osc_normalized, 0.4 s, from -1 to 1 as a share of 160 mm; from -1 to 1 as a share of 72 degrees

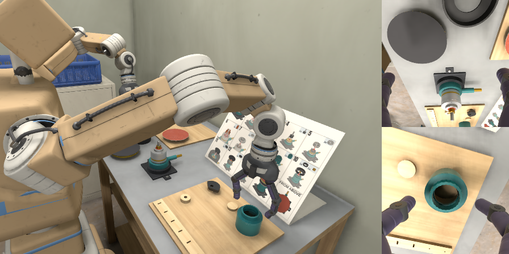R 470 -416 90, -1 1 -100, 21 -98 -1, 77, tips 0 -47 146, 0 47 147. L 381 154 137, 0 -34 -94, 100 -1 0, 126, tips 0 75 146, 0 -74 147. Base. Camera 39 -721 524, 53 74 -41, 83 -56 5

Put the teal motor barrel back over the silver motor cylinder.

[0.001, -0.002, -0.013, 0.002, 0.003, 0.007, -0.22, 0.000, 0.000, 0.000, 0.000, 0.000, 0.000, -0.001, 0.002, 0.000, 0.000, 0.000, 0.000, -1.00, 0.000, 0.000, 0.000, 0.000, 0.000, 0.000, 0.000, 0.000, 0.000]
